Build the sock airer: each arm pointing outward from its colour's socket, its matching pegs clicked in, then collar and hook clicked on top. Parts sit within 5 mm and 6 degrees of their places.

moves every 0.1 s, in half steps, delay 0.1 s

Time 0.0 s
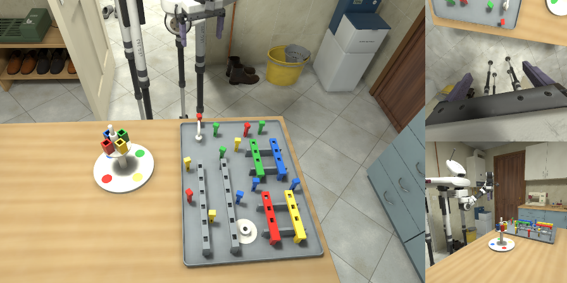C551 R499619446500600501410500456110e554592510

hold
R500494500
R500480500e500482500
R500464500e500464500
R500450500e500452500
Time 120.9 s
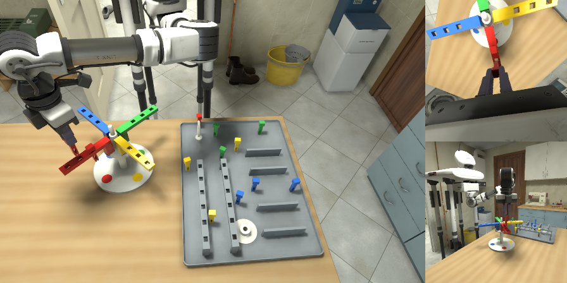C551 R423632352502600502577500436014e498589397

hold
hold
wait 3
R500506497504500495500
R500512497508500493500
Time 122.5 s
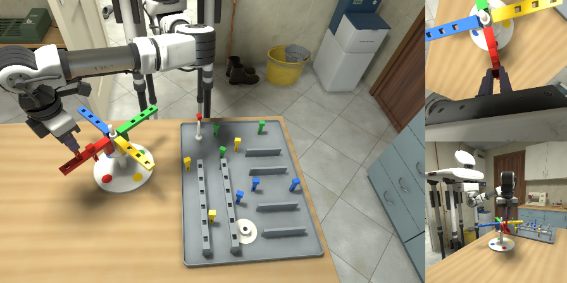C551 R423637352505600506577500436014e496591395

R500540500
R502554501
R502554501
R503550500
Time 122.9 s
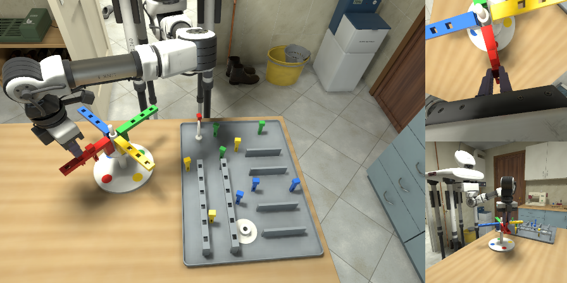C551 R423644352505600506577500436014e497594395

R501544498
R501528498
hold
R503522500
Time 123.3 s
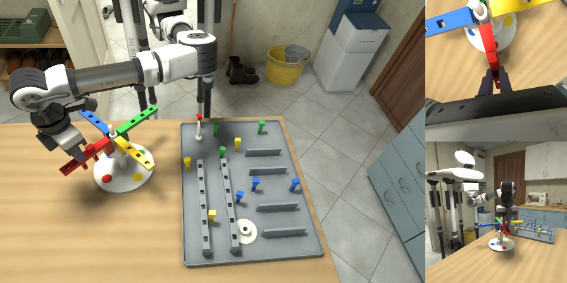C551 R423649352505600506576500436014e498596394

hold
R503520500
R503512500
R503504500500500500512
R503502500
hold
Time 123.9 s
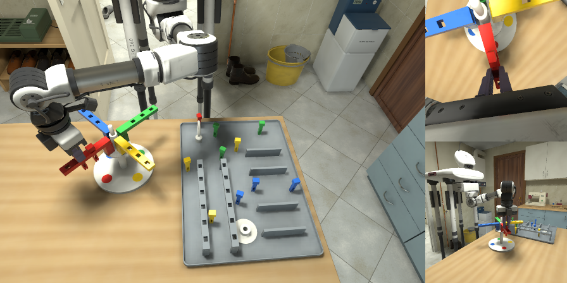C551 R423648352505600506576500435015e498596394

hold
hold
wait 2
R498488499
R498474499
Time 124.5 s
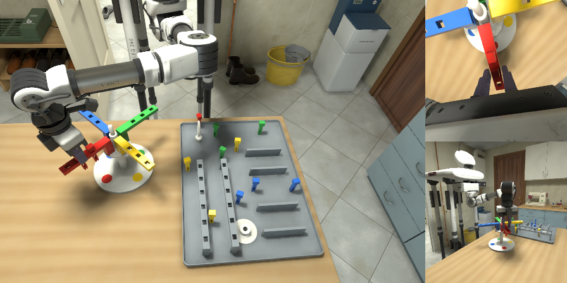C551 R423649352505600506576500436026e498596394

R505452504500498500500
R518440512501496498500
R546442529501488498500
R573460546504480498500
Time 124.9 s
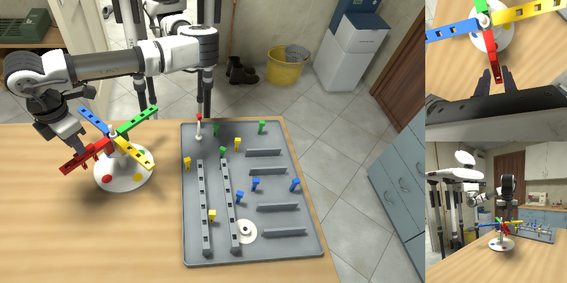C551 R426639353505600506578500437026e499592396

R590478557505472497500
R595494563508468496500
R595502563509466495500
R595506563509464495500
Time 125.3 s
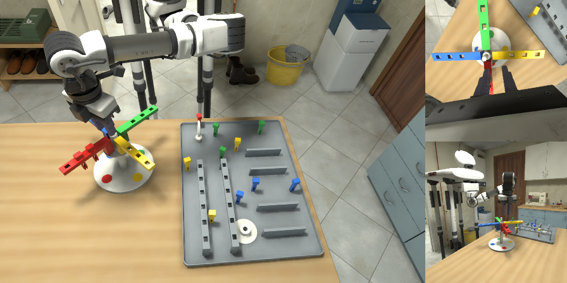C551 R444635365506599511589500454026e514588405

R594508565508464496500
R596508566510464497500
R596508566511464499500
R594512565511464499500
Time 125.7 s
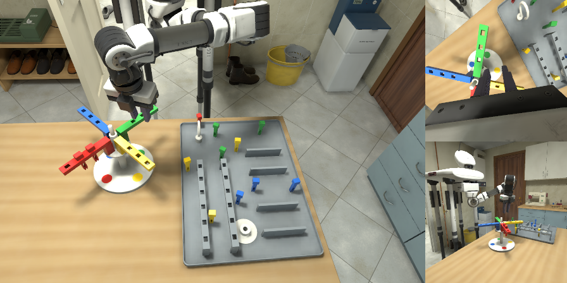C551 R461636377505598517597500475026e531586420

R591516565508466499500
R590518567508466499500
R587526567510464500500e555522598
R582534568510464500500e549526598
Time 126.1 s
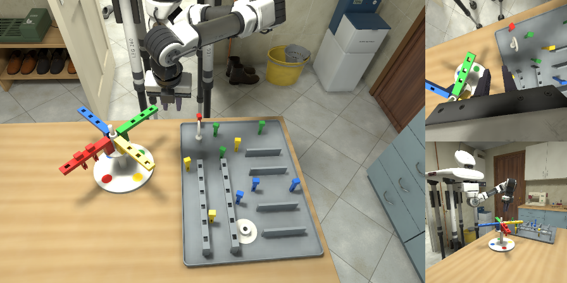C551 R482639392499597524600500503026e545588439

R574544567510464500500
R567554567510466500500
R553570565509468502500
R539580560506470502500
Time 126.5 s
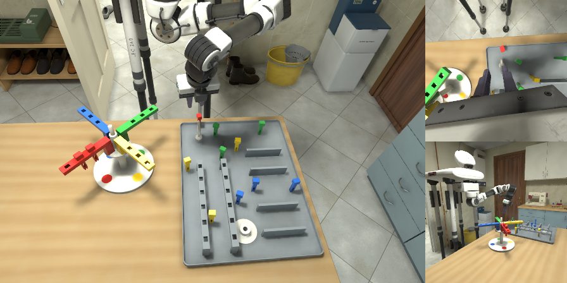C551 R497649406491595530596500528026e554594460

R523582549504478501500
R508576537503488500500
R498558524
R496538512500498500500
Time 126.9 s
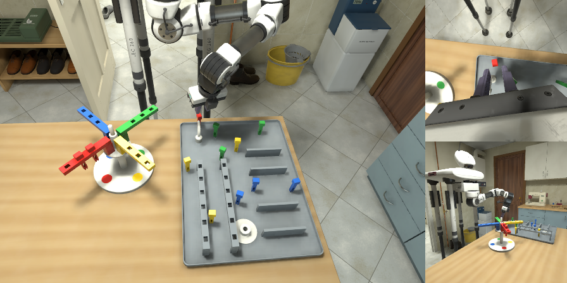C551 R501665416486594531591500541026e558601473

R498520506
hold
R499504502
hold
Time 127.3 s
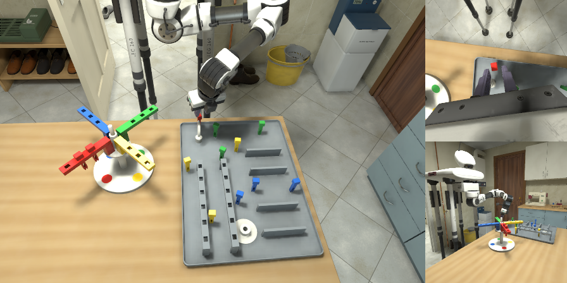C551 R500669417486594531591500542026e558604474

hold
hold
R499504502500502500500
R496508502502504501500
R493518505502506501500
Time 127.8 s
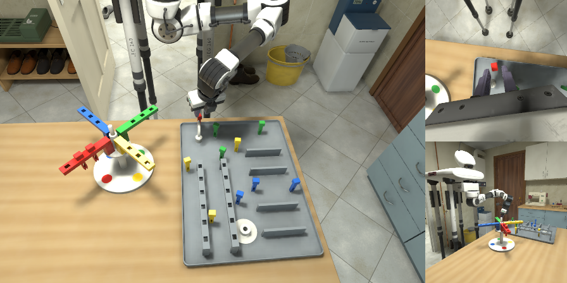C551 R500670417486594531591500541026e558604474

R492522507500506500500
R494522508
R495516506
R498510503
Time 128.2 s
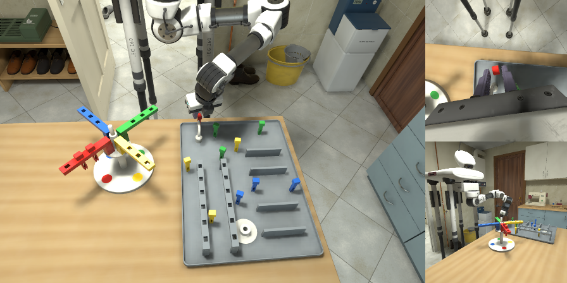C551 R499674418487594532593500538026e559606473

hold
hold
R500500500500500500474
hold
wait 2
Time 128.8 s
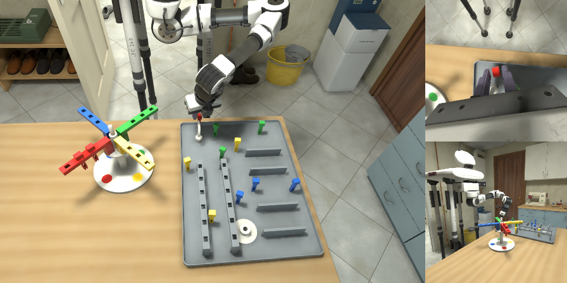C551 R498675419487594532593500538026e559607473

hold
hold
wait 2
R500488500
R500472500
